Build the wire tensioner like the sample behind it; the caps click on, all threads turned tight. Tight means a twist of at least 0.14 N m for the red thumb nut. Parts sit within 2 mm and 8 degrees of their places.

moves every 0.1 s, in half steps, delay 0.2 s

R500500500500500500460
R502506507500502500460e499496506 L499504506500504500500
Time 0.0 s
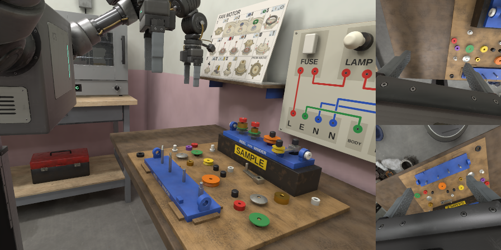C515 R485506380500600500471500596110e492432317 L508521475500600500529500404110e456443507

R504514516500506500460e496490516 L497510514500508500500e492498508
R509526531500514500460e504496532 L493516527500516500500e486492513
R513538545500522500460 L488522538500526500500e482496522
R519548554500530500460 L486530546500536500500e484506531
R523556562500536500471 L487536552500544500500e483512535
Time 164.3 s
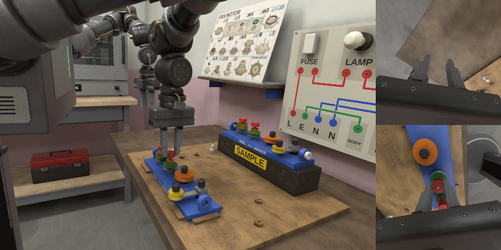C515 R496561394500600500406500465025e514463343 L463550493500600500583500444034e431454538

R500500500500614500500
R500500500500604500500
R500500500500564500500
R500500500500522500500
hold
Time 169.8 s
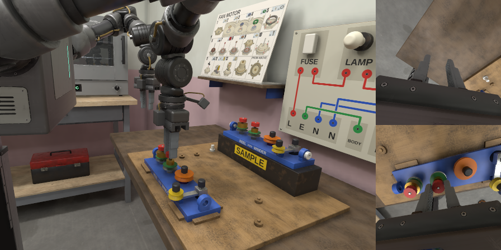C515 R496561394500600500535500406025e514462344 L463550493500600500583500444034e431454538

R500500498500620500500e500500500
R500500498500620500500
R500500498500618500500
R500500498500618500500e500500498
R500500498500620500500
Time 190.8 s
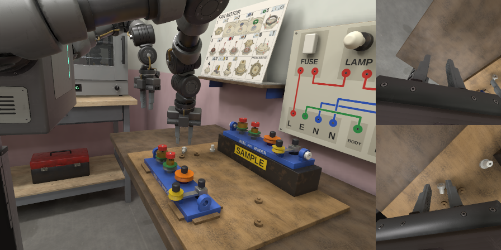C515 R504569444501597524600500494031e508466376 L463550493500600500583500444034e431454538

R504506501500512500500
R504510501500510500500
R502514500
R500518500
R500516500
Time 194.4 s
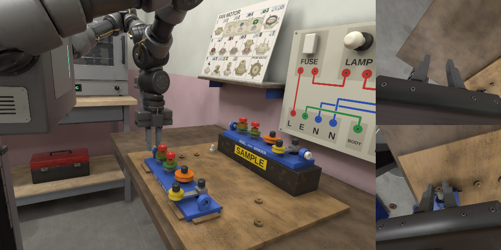C515 R480570425501600499589500545019e499457385 L463550493500600500583500444034e431454538

R505500489
R505500489
R505500489
R504500491
R504500493
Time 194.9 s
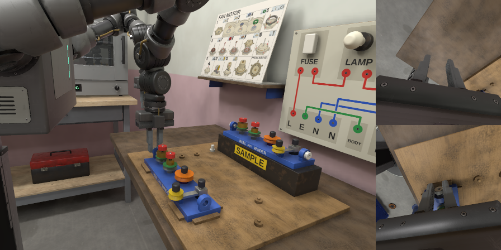C515 R481570423501600499589500545019e502459383 L463550493500600500583500444034e431454538

hold
hold
R500500498500500500510
hold
hold
hold
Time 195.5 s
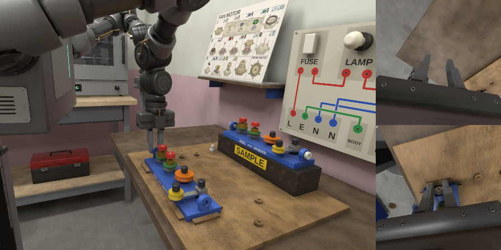C515 R482570422501600500589500545019e502459381 L463550493500600500583500444034e431454538

R500496500
R500484502
R497472503
R494462509
R490468516500500500472
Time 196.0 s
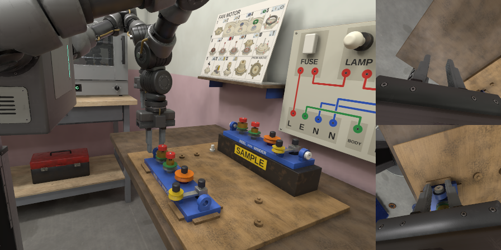C515 R482569421501600499589500545029e502458381 L463550493500600500583500444034e431454538

R488498524
R488528524
R492534515
R499524504502500500500
R503516497502500500500
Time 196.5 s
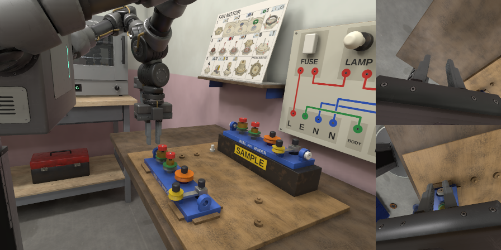C515 R479565425501600500589500545019e500456384 L463550493500600500583500444034e431454538

R502512492
R501508494
R501506496
hold
hold
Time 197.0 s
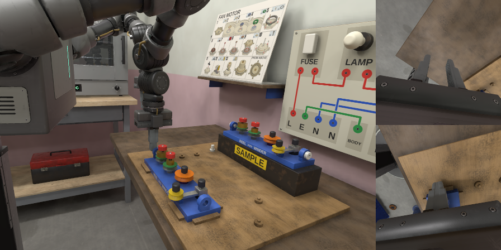C515 R479571426500600500589500545000e501460385 L463550493500600500583500444034e431454538

hold
R500498498
R503498495
R504498491
R504496491
R505496489
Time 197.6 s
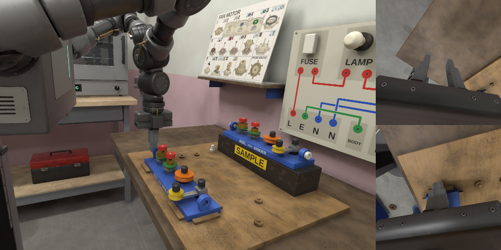C515 R480571425500600500589500545000e502460384 L463550493500600500583500444034e431454538

R504498491
R504498493
R503498495
Re498494500
hold
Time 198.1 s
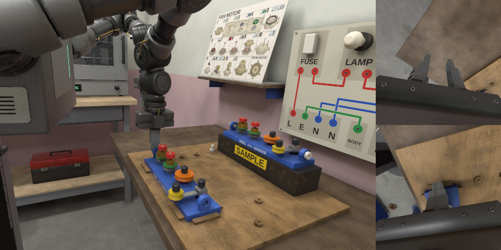C515 R481570423500600500589500545000e503459382 L463550493500600500583500444034e431454538

hold
hold
R498498501
R496496507
R496496507
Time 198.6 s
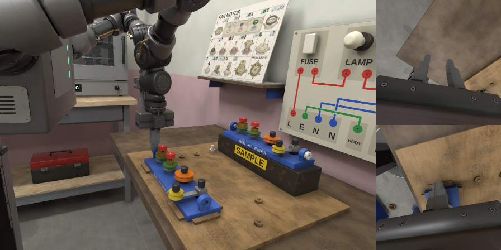C515 R481570423500600500589500545000e502459382 L463550493500600500583500444034e431454538

R497496503
R500486502502504500500
R504472501503510497528
R517460506508520492500
R533454515514530487500
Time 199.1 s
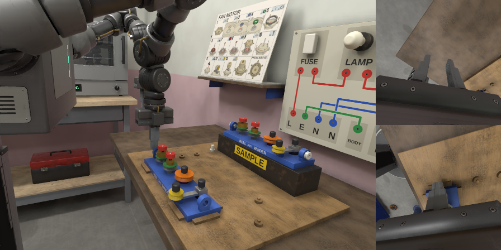C515 R481568424501600501590499543000e501458382 L463550493500600500583500444034e432454538

R550464521519540484500
R561478526523546483500e503488480
R567492529529548485500e508502484
R567500529533550486500e514512487
R565506529534552488500
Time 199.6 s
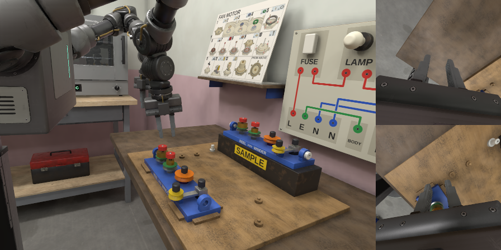C515 R493559429516598514598482509028e501451377 L463550493500600500583500444034e431454538

R563510528535550490500
R563514527537548491500
R563516527539546491500
R565518529541542494500
R565522529540540496500e523554489
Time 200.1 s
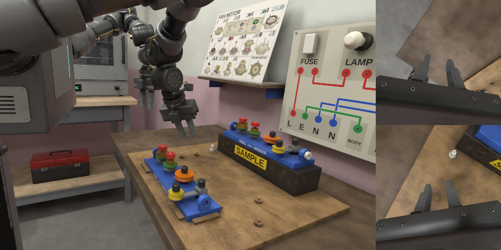C515 R510561437537587533588479457028e506458374 L463550493500600500583500444034e431454538

R560524526536534497500
R550524523532526498500
R537522518523518500500
R524518510515510500500
R509510504506504500500
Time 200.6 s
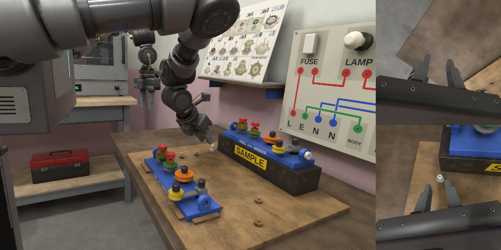C515 R526567444551573545569497428028e512473370 L463550493500600500583500444034e431454538

R502502500
hold
hold
R501504502
R505506505
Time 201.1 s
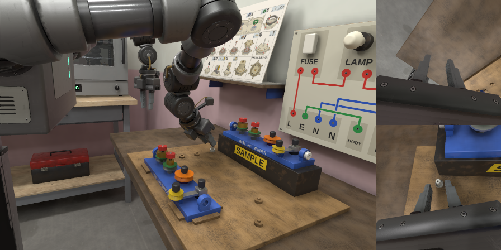C515 R528569445553571547566500425028e514477369 L463550493500600500583500444034e431454538

R507508506
R509510506
R509510506
R507510506
R505506505
